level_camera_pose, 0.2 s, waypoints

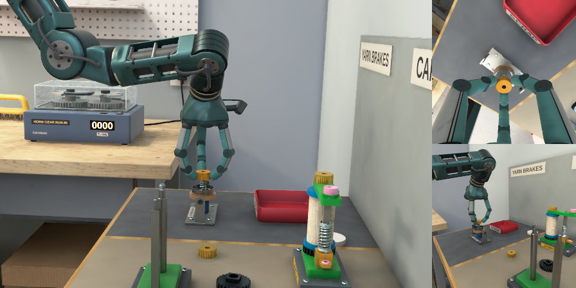R -18 274 1075, 0 100 0, 13 0 -99, 30, tips 0 -24 152, 20 11 152, -20 11 152. Camera 365, 1 20 98, 100 -3 0
R496568519500600500513500401030t500500500i500500500m500500500

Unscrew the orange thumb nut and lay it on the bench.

R496568519500600500508500400031i501501500
